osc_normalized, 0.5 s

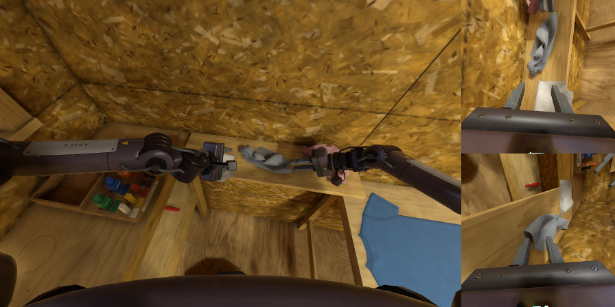R 541 -259 1039, 27 80 -53, 17 50 85, 30. L 501 10 1138, 60 -44 -67, -71 10 -70, 50. Base. Head 0 52. Camera 132 -2 1635, 62 0 -79, 0 -100 0

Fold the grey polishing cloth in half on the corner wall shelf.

[0.031, 0.114, -0.067, 0.000, 0.000, 0.000, 0.45, 0.000, 0.000, 0.000, 0.000, 0.000, 0.000, 0.09, 0.000, 0.000, 0.000, 0.000, 0.000]
